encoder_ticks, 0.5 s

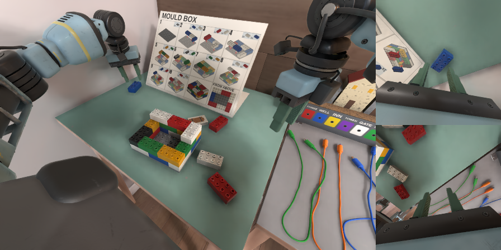R joints 141 0 -93 64 -72 96 -3, 551 41 129, -1 0 -100, 92 -39 -1, 41. L joints 123 69 -78 64 84 -89 40, 565 617 53, 19 4 -98, -70 71 -11, 45. Torso joints 315. Base. Head 38 43. Camera 208 50 371, 58 44 -69, 61 -79 0
3651,2048,994,2776,1229,3136,2015,41,3444,2832,1161,2778,2998,1033,2503,45,315,0,0,2048,2475,2541

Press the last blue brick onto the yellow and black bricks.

3651,2048,995,2776,1229,3136,2016,41,3485,2726,1103,2592,3006,924,2185,45,315,0,0,2048,2474,2542
